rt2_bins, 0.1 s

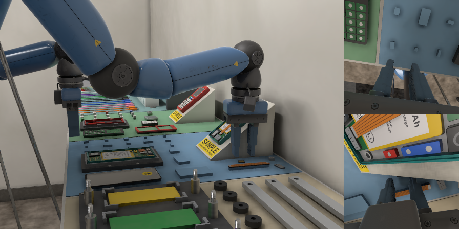R 586 -80 27, 0 0 -100, 99 -13 0, 28. L 186 162 39, 0 0 -100, 1 -100 0, 30. Base. Camera 224 -891 314, 22 95 -22, 97 -23 0

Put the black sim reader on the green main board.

0 127 128 127 128 128 121 180 128 128 128 128 128 128 174 128 128 128
